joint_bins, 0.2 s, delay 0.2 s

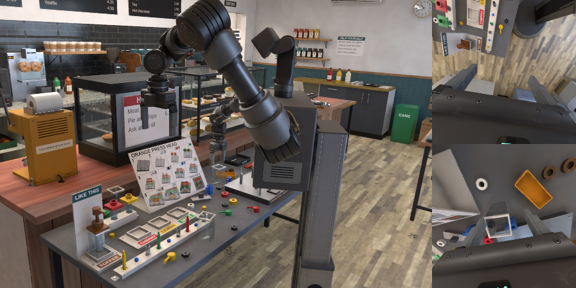R joints 80 75 -123 52 -52 22 -68, 341 -772 136, 0 0 -100, -58 -81 0, 82. L joints 149 19 -122 111 -60 47 -121, 441 159 564, 0 0 -100, -87 50 0, 110. Torso joints 910. Base. Camera 140 1241 856, 10 -95 -29, -99 -12 3

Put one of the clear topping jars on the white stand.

131 133 131 140 126 120 134 190 128 128 128 128 128 128 128 255 128 128 128 128
